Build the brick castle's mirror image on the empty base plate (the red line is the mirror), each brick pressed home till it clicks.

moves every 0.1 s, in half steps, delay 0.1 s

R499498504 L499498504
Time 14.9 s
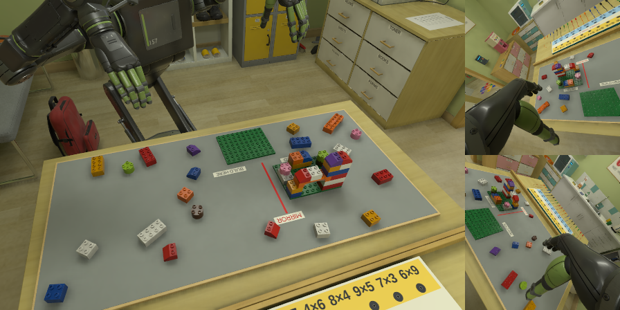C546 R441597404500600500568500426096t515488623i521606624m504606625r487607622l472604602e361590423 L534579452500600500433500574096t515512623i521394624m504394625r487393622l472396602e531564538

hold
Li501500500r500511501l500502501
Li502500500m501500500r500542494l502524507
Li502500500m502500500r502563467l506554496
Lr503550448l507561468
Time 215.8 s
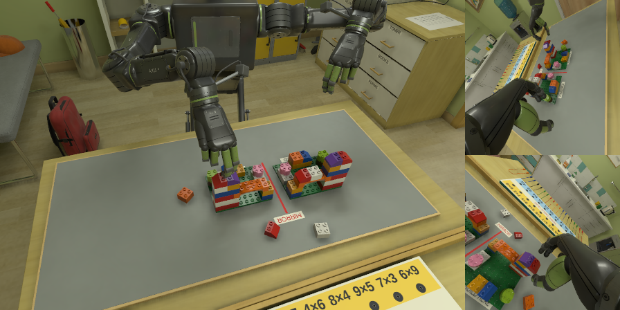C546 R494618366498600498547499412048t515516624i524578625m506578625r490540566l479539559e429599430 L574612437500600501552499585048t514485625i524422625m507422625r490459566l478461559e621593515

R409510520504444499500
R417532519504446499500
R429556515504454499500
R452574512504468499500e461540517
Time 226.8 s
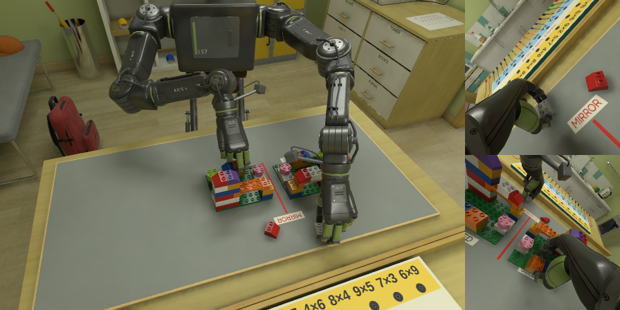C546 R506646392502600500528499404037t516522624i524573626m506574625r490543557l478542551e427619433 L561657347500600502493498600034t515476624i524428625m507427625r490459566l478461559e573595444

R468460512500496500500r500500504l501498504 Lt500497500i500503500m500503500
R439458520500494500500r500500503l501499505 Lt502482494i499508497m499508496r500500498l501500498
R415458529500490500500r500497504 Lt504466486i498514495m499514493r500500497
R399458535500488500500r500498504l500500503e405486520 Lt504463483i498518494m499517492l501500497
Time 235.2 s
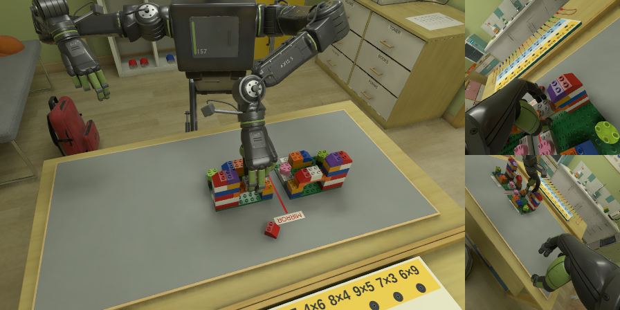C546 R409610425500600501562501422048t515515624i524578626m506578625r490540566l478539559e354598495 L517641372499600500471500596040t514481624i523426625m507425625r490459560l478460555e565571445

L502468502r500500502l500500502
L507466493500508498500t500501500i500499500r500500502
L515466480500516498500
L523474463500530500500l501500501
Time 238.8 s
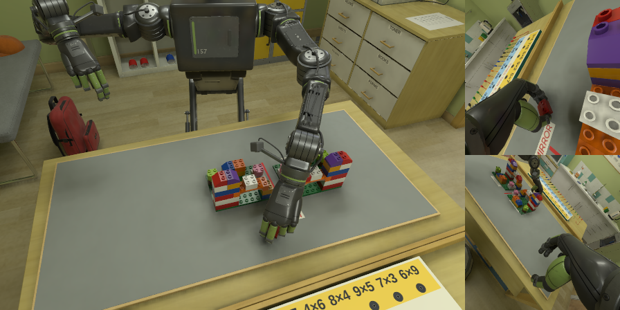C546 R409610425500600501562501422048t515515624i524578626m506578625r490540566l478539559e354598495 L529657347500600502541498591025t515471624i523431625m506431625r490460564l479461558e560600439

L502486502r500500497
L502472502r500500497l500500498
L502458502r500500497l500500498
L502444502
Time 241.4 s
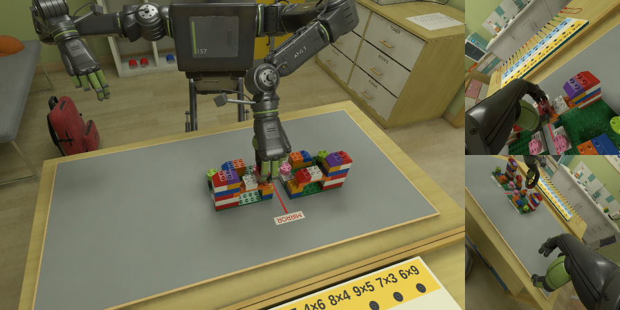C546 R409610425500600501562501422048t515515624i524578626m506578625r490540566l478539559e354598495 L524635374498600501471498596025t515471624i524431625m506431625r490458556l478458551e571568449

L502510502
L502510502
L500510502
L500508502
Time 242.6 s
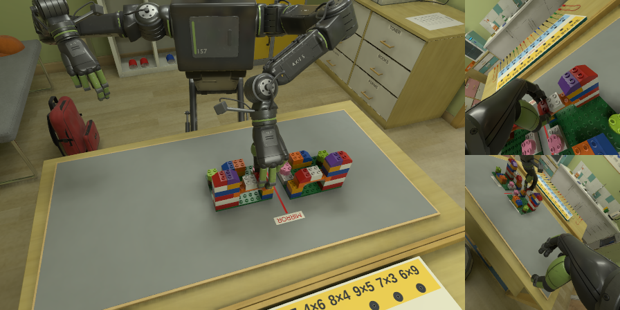C546 R409610425500600501562501422048t515515624i524578626m506578625r490540566l478539559e354598495 L523641374497600501471498596025t515471624i524431625m506431625r490458556l478458551e571571447

L496500503
L499502508
L503502510
L507502507
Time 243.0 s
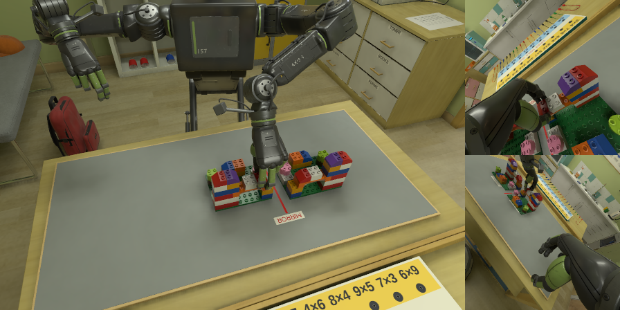C546 R409610425500600501562501422048t515515624i524578626m506578625r490540566l478539559e354598495 L523641374497600501471498596025t514471624i524431625m506431625r490458556l478458551e571571447

L510502503
L506506503
L502510502
L499514504
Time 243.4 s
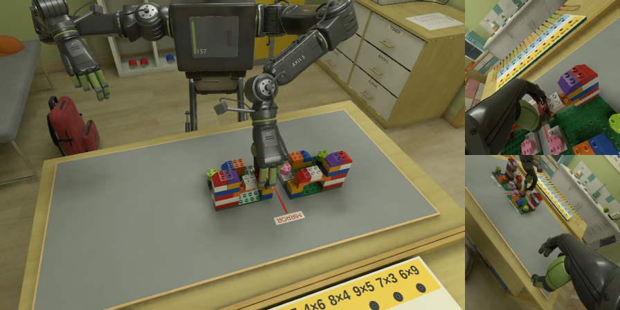C546 R409610425500600501562501422048t515515624i524578626m506578625r490540566l478539559e354598495 L523641374497600501471498596025t515471624i524431625m506431625r490458556l478458551e571571447

L501518504
L501522506
L501522506
L501526506e494502497
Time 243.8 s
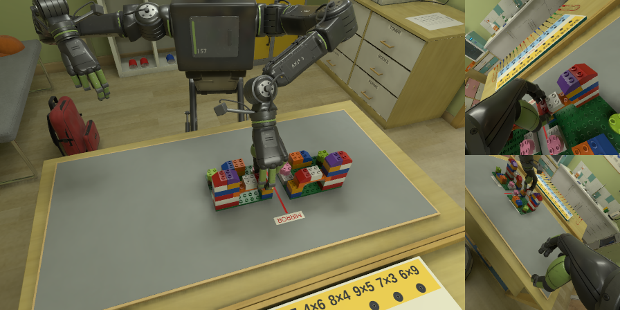C546 R409610425500600501562501422048t515515624i524578626m506578625r490540566l478539559e354598494 L523642374497600501471499596025t515471624i524431625m506431625r490458556l478458551e571572447

L502500500500500500500e500500500
L502500500502500500500
hold
hold
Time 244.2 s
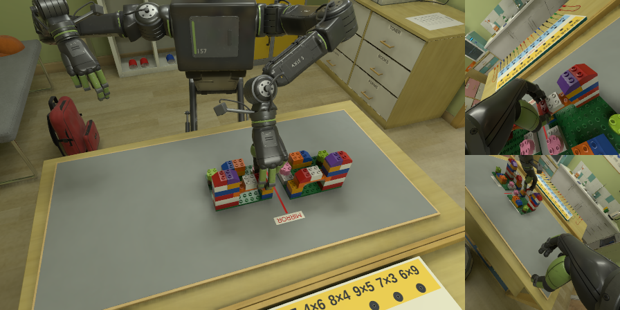C546 R409610425500600501562501422048t515515624i524578626m506578625r490540566l478539559e354598495 L523642374497600500471499596025t515471624i524431625m506431625r490458556l478458551e571572447

hold
hold
L502498500
hold
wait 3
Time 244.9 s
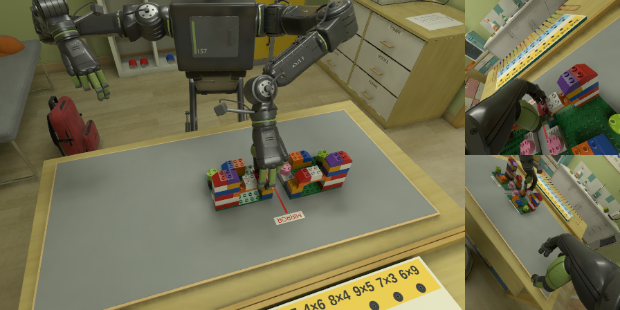C546 R409610425500600501562501422048t515515624i524578626m506578625r490540566l478539559e354598495 L523642374497600501471498596025t515471624i524431625m506431625r490458556l478458551e571572447

L502498502
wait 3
Lt503474490i498514496m500513495
Lt501494498i500503499m500503499
Lt500502500i500499500m500499500
Lt500503500i500496500m500497500
Lt500503500m500497500
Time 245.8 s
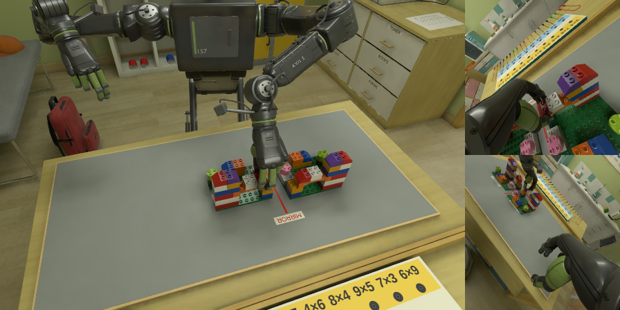C546 R409610425500600501562501422048t515515624i524578626m506578625r490540566l478539559e354598495 L523642374497600501471498596029t515474624i524430625m506430625r490458556l478458551e571572447

hold
Lt500507500i500497500m500496500r500501502l500501502
Li500498500m500498500r500501504l500501503
L502492502l501502506
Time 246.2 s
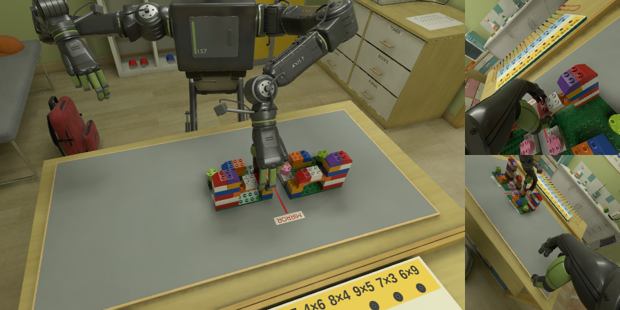C546 R409610425500600501562501422048t515515624i524578626m506578625r490540566l478539559e354598495 L523642374497600501471498596038t515479624i524426625m506426625r490458557l478459552e571572447

L502480502t500501501r500501506l500500504
L502468502t500504501i500497500m500496500l500500502
L504458503r500501505l500500502
L501448506m500497500r500500502
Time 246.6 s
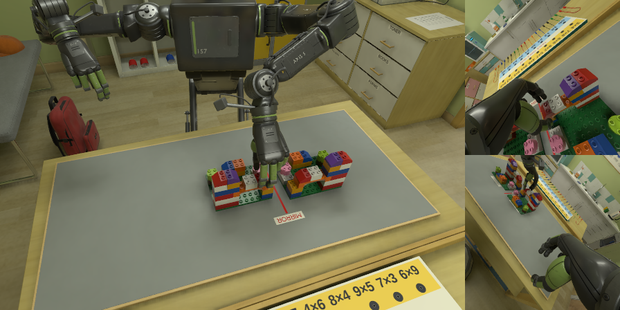C546 R409610425500600501562501422048t515515624i524578626m506578625r490540566l478539559e354598495 L523638374497600501471498596045t514483625i524424625m506423625r490460564l478460556e572570448

L497440520r500500502
L493436539500500498500l500500501e503460521
L488432563e508450529
L483432584500500498500l501500501e511448536
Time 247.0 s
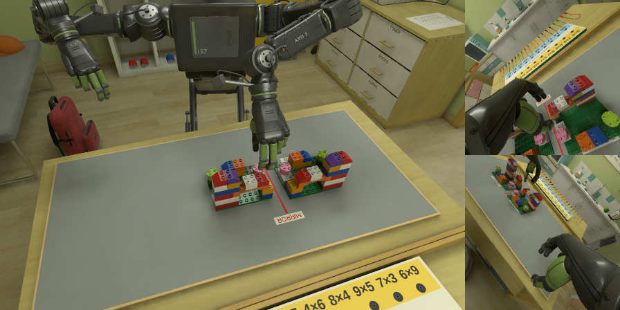C546 R409610425500600501562501422048t515515624i524578626m506578625r490540566l478539559e354598495 L522624380497600501471499596048t514485625i524422625m506422625r490460566l478460558e573564451

L479436596500500498500e511450538
L479444598e509454538
L480450586500500498500l500501501
L487462567
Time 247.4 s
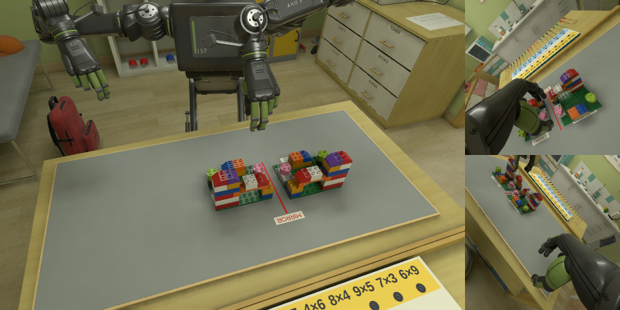C546 R409610425500600501562501422048t515515624i524578626m506578625r490540566l478539559e354598495 L517611400499600500471500596048t514485625i524422625m506422625r490460566l479460559e576553460

L492476541502500498500
L497488522
hold
hold
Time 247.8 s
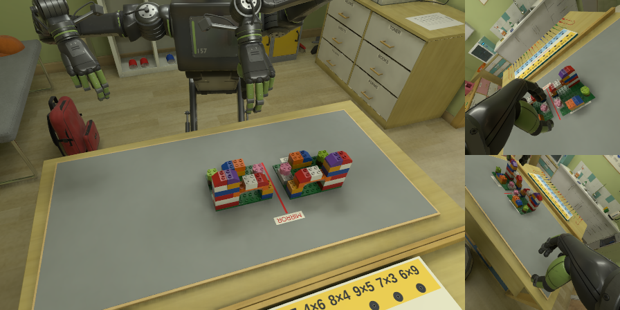C546 R409610425500600501562501422048t515515624i524578626m506578625r490540566l478539559e354598495 L515607408500600500471500596048t514485625i524422625m506422625r490460566l479461560e576549464

hold
hold
hold
hold
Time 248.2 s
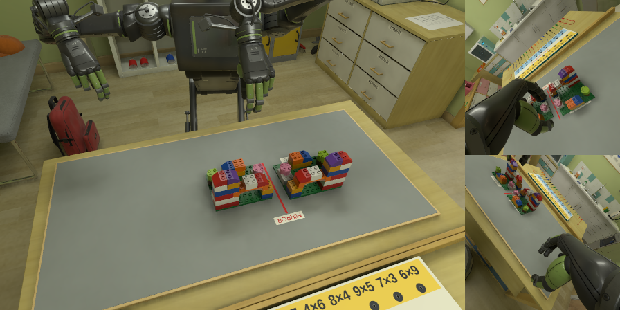C546 R409610425500600501562501422048t515515624i524578626m506578625r490540566l478539559e354598495 L515607408500600501471499596048t514485625i524422625m506422625r490460566l479461560e576549464

L502498502
hold
hold
hold
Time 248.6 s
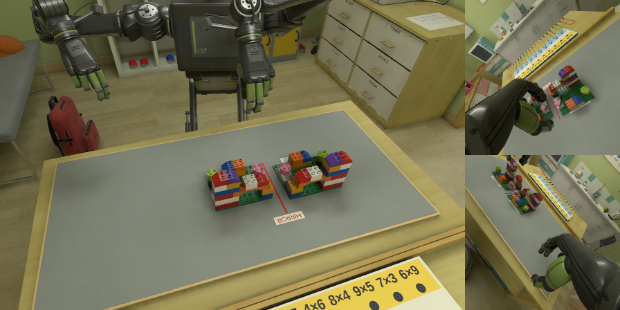C546 R409610425500600501562501422048t515515624i524578626m506578625r490540566l478539559e354598495 L515607408500600501471499596048t514485625i524422625m506422625r490460566l479461560e576549464

done
